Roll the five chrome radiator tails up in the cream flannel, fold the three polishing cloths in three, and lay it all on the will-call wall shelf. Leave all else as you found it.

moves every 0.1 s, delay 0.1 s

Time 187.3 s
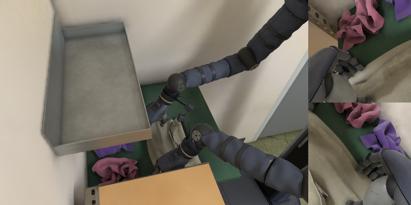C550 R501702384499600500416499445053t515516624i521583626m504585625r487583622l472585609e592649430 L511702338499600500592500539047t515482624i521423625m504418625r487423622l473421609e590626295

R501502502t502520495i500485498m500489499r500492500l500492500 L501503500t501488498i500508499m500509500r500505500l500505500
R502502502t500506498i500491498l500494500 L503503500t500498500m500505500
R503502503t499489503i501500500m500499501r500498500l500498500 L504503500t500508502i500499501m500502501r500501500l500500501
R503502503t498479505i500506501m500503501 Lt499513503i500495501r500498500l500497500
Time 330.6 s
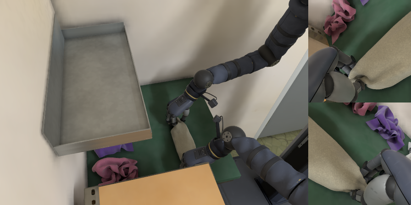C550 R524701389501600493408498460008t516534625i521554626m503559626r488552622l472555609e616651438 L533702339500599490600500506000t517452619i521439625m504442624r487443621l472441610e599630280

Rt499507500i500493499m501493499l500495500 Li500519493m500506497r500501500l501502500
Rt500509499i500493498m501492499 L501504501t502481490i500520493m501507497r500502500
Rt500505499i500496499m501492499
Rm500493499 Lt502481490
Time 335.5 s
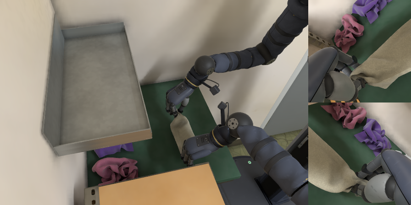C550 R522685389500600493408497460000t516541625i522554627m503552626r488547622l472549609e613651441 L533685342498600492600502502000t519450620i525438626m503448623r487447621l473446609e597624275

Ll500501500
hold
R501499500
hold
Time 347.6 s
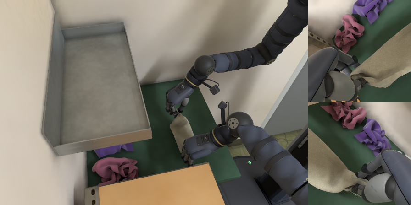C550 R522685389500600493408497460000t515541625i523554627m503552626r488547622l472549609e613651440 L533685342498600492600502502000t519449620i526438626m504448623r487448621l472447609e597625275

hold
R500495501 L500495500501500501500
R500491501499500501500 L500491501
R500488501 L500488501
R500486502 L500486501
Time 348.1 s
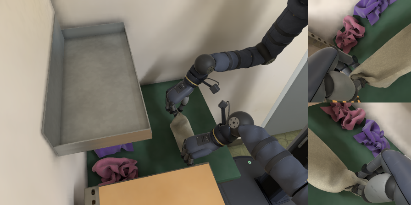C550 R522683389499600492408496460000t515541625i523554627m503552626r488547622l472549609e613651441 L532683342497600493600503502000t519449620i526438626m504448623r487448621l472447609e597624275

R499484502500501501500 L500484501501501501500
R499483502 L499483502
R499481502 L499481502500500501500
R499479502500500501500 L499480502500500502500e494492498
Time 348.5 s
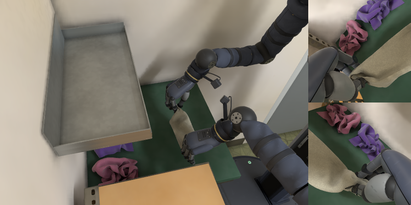C550 R521676390498600492408495461000t515541625i523554627m503552626r488547622l472549609e611650442 L532676343496600494600504501000t519449620i526438626m504448623r487448621l472447609e595622274

R499478502 L499478502501500502500e494491497
R498476503500500501500 L499476502e494491497
R498474504499500502500 L499474503501501501500e494491498
R498472503 L499472503501501502500e494491498
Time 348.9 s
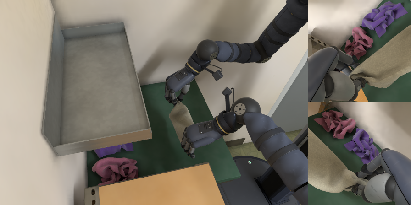C550 R520668391497600492408494461000t515541625i523554627m503552626r488547622l472549609e609650442 L531668344494600494600506502000t519449620i526438626m504448623r487448621l472447609e593619273

R498470503500501501500 L499470503501500502500e493490499
R498468504500501502500 L498469503501500502500e492489499
R498467504 L497467503501501502500
R497467503500500502500 L498466503501501502500
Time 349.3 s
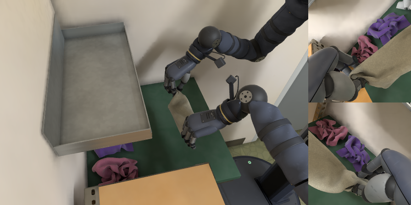C550 R519655393494599491408491462000t515541625i523554627m503552626r488547622l472549609e603649443 L530655345491600496600509501000t519449620i526438626m504448623r487448621l472447609e590615272

R497466503499501502500 L497466502501500502500
R497466503499501502500 L497467502501501502500
R496466502500501502500 L497466501501501502500e492484499
R496467501500501502500 L496466500501501503500e492483499
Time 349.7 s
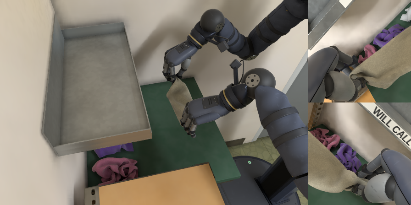C550 R517641394491599490408488463000t515541625i523554627m503552626r488547622l472549609e594646443 L528641347488599497599512500000t519449620i526438626m504448623r487448621l472447609e587610273

R496467501499501503500 L496467500501501503500i494523491e492484499
R496467501499501503500 L496466501501501503500
R496466501499501503500 L496466501501501503500t501480489
R496466501499501503500 L496466500501501503500i499525490
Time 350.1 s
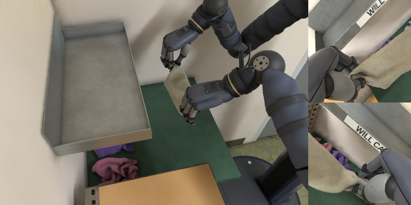C550 R515626394487599490408484465000t515541625i523554627m503552626r488547622l472549609e584643442 L526626347484599499599516498000t518449619i521437627m504448623r488448621l473447609e583603272

R496466501499501502500 L496466500501501503500
R496466501500501502500e473482500 L496466500500501503500m501505498r500501500
R495466501500501503500e473476512 L496467500500501503500
R495467501499501503500e475472520 L495468500501501503500t502480488
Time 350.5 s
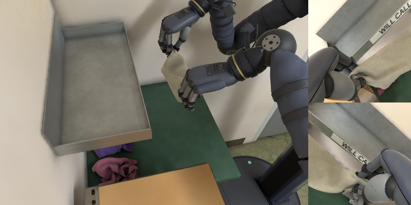C550 R513612395483598489408480467000t515541625i523554627m503552626r488547622l472549609e572636441 L524612347480598500598520497000t518449620i520437627m504448623r487448621l472447609e580596273

R492471501499501502500e478472519 L492470499501501503500i500526490
R488475500499501502500e481473515 L489474498501501502500
R482481497499501503500e485475515 L483481496501501502500
R477486494e487480509 L476486495500501503500t500479488m500505497l500501500
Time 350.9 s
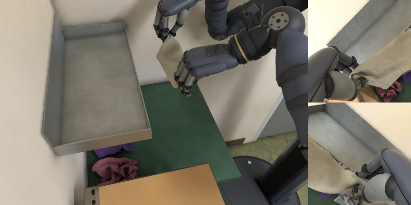C550 R509599395479597489408476468000t515541625i523554627m503552626r488547622l472549609e562624448 L520599347476597501597524496000t519449620i524438627m504449624r488449621l473447609e578590274

R472491494500501502500 L472491493500501503500
R469493494500502503500 L470493493501501502500
R469495494 L469494493501501502500
R469494494499501503500 L469494493500501503500r500501500
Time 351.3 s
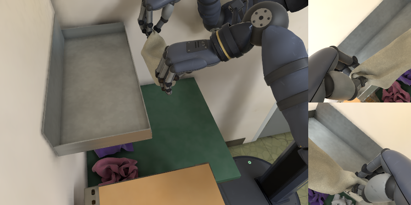C550 R496595392475596489408473470000t515541625i523554627m503552626r488547622l472549609e557617448 L508595345474596502596527494000t519448620i526438627m504450622r488449621l472448609e577587275

R470494493499501503500 L470494492500501503500e497492503
R470494492500501503500 L471494492501501503500
R470496492500501503500 L470496492501501503500
R469498493 L469498492
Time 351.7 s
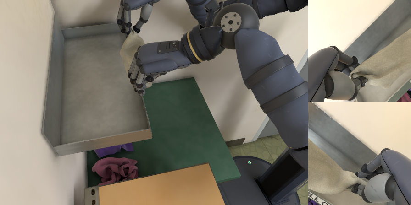C550 R482593389473596489409470471000t515541625i523554627m503552626r488547622l472549609e552613443 L493593342471596503595529493000t519448620i526438627m504451622r488450621l472448609e575584277

R469500493499501503500 L469500492500500503500
R469502493 L470501493
R471503492500500503500 L471502493500500503500
R472502493500500503500 L472502492501500503500
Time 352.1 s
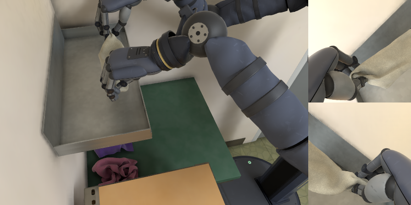C550 R468594386470595489409468473000t515541625i523554627m503552626r488547622l472549609e548610438 L479594338468595503595532492000t519448620i526438627m504451622r488450621l472448609e573583282

R474503493500500503500 L474503492501500503500
R476504494 L476504493500500503500
R478506494500500502500 L479505495
R481507495500501503500 L481506496500500502500
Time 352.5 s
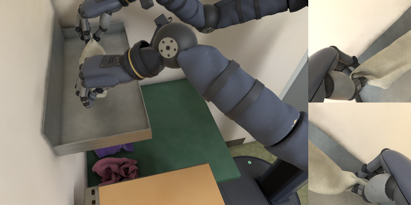C550 R456595383467594489410466472000t515541625i523554627m503552626r488547622l472549609e545607432 L467596335466594503593535492000t519448620i526438627m504451622r488450621l472448609e571581288

R484508496 L484508496500500503500e497497510
R487509496499500502500 L487509496e498495507
R489510497 L489510496501500502500e498494506
R491510497500500502500 L490509497501500502500e498495507
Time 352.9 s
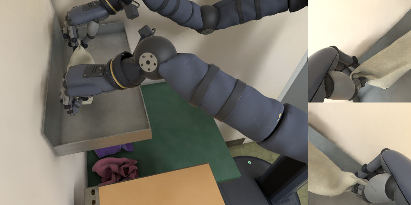C550 R447600381465593489411463473000t515541625i523554627m503552626r488547622l472549609e544606428 L458600333464593503593537492000t519448620i526438627m504451622r488450621l472448609e569580294

R492508497500500502500 L492508497500499502500e498497507
R493507498 L494507498e500498506
R495505499 L495505498e500497506
R496504500500500502500 L496504498500500501500e500497505
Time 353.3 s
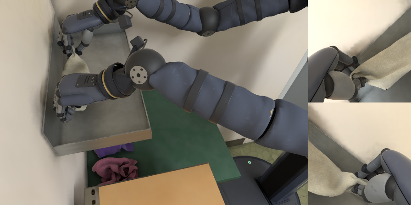C550 R443604380464592488412462473000t515541625i523554627m503552626r488547622l472549609e544606426 L454604332462592503592538493000t519448620i526438627m504451622r488450621l472448609e569578297

R499501500
L501499500
hold
hold
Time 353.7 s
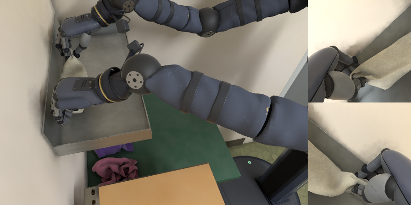C550 R441606380462592488412461473000t515541625i523554627m503552626r488547622l472549609e544607426 L452606332461592503592539493000t519448620i526438627m504451622r488450621l472448609e568577299

hold
hold
hold
L502497499
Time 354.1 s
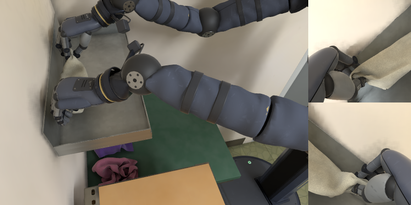C550 R441606380462592488412461473000t515541625i523554627m503552626r488547622l472549609e544607426 L452606332461592503592539493000t519448620i526438627m504451622r488450621l472448609e568577299

hold
hold
hold
hold
hold
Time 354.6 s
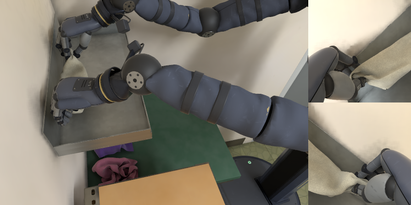C550 R441606380462592488412461473000t515541625i523554627m503552626r488547622l472549609e544607426 L452606332461592503592539493000t519448620i526438627m504451622r488450621l472448609e568577299

hold
hold
hold
hold
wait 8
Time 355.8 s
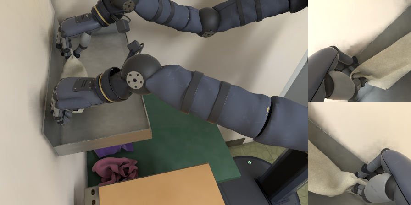C550 R441606380462592488412461473000t515541625i523554627m503552626r488547622l472549609e544607426 L452606332461592503592539493000t519448620i526438627m504451622r488450621l472448609e568577299

hold
hold
hold
hold
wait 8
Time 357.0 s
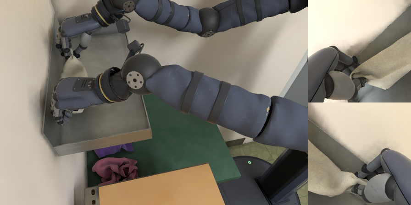C550 R441606380462592488412461473000t515541625i523554627m503552626r488547622l472549609e544607426 L452606332461592503592539493000t519448620i526438627m504451622r488450621l472448609e568577299

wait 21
R501499500 L502499500501500501500
R501501500 L501500500
R501503500499500501500 L501502500500500501500e500497498
R501504500 L501504500500500502500e500498496
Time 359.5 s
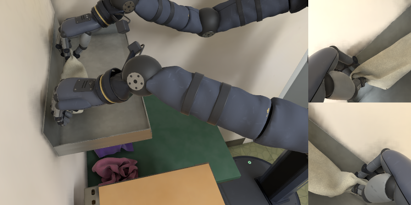C550 R441606380462592488412461473000t515541625i523554627m503552626r488547622l472549609e544607426 L452606332461592504592540493000t519448620i526438627m504451622r488450621l472448609e568578298

R501504500499500502500 L501505500e502501496
R501505500 L501506500501501502500e501502496
R502507500500500502500 L501505500501501503500e501503495
R501506500500500502500 L501506499e502502496
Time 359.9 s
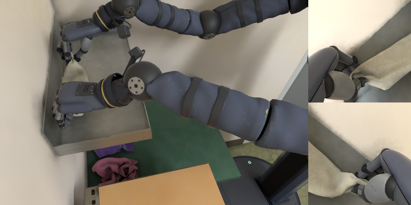C550 R441610380460591487413458473000t515541625i523554627m503552626r488547622l472549609e546610427 L452610332458591504590542492000t519448620i526438627m504451622r488450621l472448609e569578297

R502507500499500502500 L502507500500500502500e500502497
R502507500 L502506500
R503507501500500501500 L503506501500500502500
R504507501500500502500 L504506501
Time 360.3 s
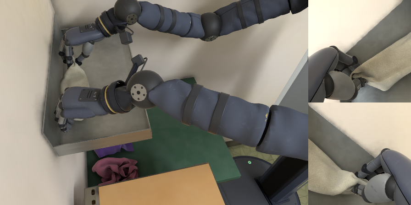C550 R441613379458590486414456474000t515542625i523554627m503552626r488547622l472549609e547612427 L452613332456590504589544492000t519448620i526438627m504451622r488450621l472448609e569579296

R504508500 L504506500501500501500
R504507500499500501500 L504506500501500501500
R503506500 L503506501500500501500
R502506501500500501500 L503506501500500501500
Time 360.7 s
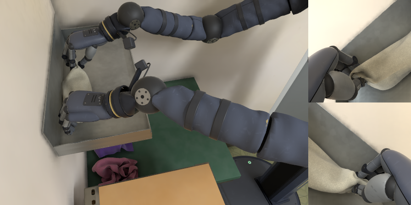C550 R442616380456589486415454474000t515542625i523554627m503552626r488547622l472549609e549615428 L453616332454589505588546493000t519448620i526438627m504451622r488450621l472448609e570581294

R502505501 L502505501
R501504500 L501503500
hold
L501501500
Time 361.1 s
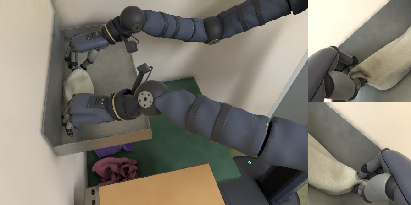C550 R443618380455588486416453474000t515542625i523554627m503552626r488547622l472549609e550617429 L454618332453588505588547493000t519448620i526438627m504451622r488450621l472448609e570583293

R501500500
hold
hold
hold
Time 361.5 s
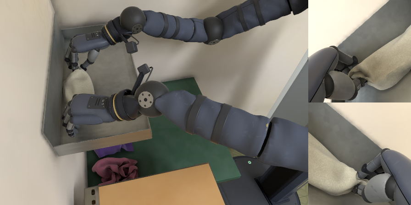C550 R443618380455588486416453474000t515542625i523554627m503552626r488547622l472549609e550617429 L454618333453588505588547493000t519448620i526438627m504451622r488450621l472448609e570583293

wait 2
L500499500500500501500
Rt505535481i496476489 L500500500t500480489
R500500500500500499500t503526487i497482492m502493496r500502500l500502500 L500501500500500499500t499488494i495520493m501500500r500498500l500498500
Rt501511496i498493497m501498498r500505500l500505500 L500500499500499498500t497504501i496511496m500494502r500493500l500495500
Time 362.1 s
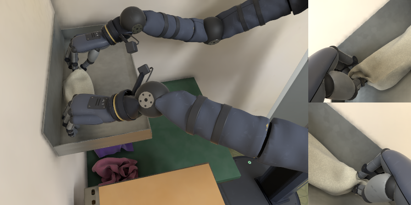C550 R443619380456588486415453474000t515542625i522554627m503552626r488547622l472549609e550617429 L454618332453588505588548493000t519448620i526438627m504451622r488450621l472448609e570584293

R500500500501500498500t501494500i500507500m501506500r500509500l500511500 L500500500499499498500t496516504i496504498m500490503r500492500l500493500
R500500500501500498500t501497500i501500498m500501499r500507500l499507500 L501500500499499497500t496518505r500492500l499493500
R500499500501500498500t500489500i500507498m501508499r500510500l500508500 L501500500500499497500t497521504i497500498m500488502r500493500l500494500
R501499500501500498500t500495500i500502499m500503500r500505500l500504500 L500499500500499498500t499511502m500494501l500494500
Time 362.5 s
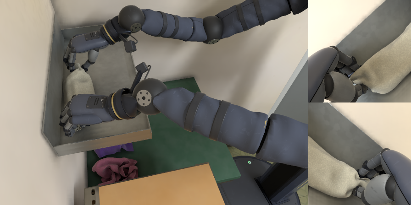C550 R443619380458590487414456473003t515538624i521556625m504556625r488555622l472558609e549616428 L454619332456590503590544494007t515463624i522441625m504441625r488441621l472440609e570583294

R501499500500500498500t500492500i500508500m500508500r500508500l500507500 L500499500499499498500t500506500i500495500m500495500r500495500l501494500
R500500500500500498500t500496500i500504500m500504500l500505500 L500500500500499498500i500495501r500496500l500495500
R500500501501500498500t500494500i500506500m500506500r500507500l500507500 L500500500500499498500t500502500i500495501m500497500r500495500l500495500
R500500500501500498500m500503500r500504500 L501500500500499498500t500503500i500496500m500497500l500496500
